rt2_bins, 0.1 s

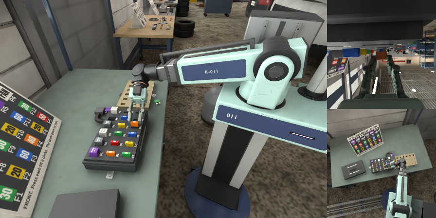R 247 -411 94, 84 35 -42, -38 92 0, 28. Base. Camera 646 -88 537, -71 -35 -62, -44 90 0

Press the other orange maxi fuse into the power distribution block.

0 128 128 124 128 129 128 206 128 128 128
